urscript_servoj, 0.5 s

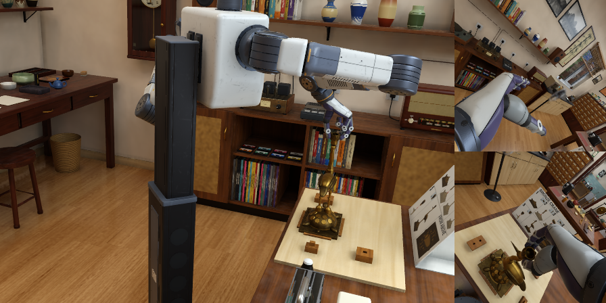R joints 84 36 -106 134 42 -98 122, 420 -115 334, 0 2 -100, 94 -35 0, 24, tips 15 26 124, 24 65 125, 7 66 125, -10 43 56, -22 42 51. L joints -29 12 86 131 102 -68 43, 265 492 532, 79 -59 -14, -60 -80 -4, 96, tips 15 12 123, 21 -106 124, 4 -106 125, -13 -107 122, -28 -104 102. Torso joints 886. Base. Camera -566 -1277 782, 42 84 -34, 90 -43 6
servoj([1.4746, 0.6210, -1.8521, 2.3403, 0.7244, -1.7187, 2.1339]) # right
rq_move(191) # right
set_thumb([0.015, 0.026, 0.124]) # right
set_index([0.024, 0.065, 0.125]) # right
set_middle([0.007, 0.066, 0.125]) # right
set_ring([-0.010, 0.043, 0.056]) # right
set_little([-0.022, 0.042, 0.051]) # right
servoj([-0.5091, 0.2133, 1.4964, 2.2779, 1.7848, -1.1811, 0.7481]) # left
rq_move(0) # left
set_thumb([0.015, 0.012, 0.123]) # left
set_index([0.021, -0.106, 0.124]) # left
set_middle([0.004, -0.106, 0.125]) # left
set_ring([-0.013, -0.107, 0.122]) # left
set_little([-0.028, -0.104, 0.102]) # left
set_torso([0.886])
set_base([0.000, 0.000, 0.0000])

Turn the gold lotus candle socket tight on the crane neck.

servoj([1.5638, 0.4164, -1.8991, 2.1708, 1.0987, -1.8920, 2.6904]) # right
rq_move(231) # right
set_thumb([0.017, 0.040, 0.121]) # right
set_index([0.022, 0.058, 0.123]) # right
set_middle([0.007, 0.059, 0.123]) # right
set_little([-0.021, 0.042, 0.051]) # right
servoj([-0.5097, 0.2110, 1.4987, 2.2809, 1.7869, -1.1818, 0.7478]) # left
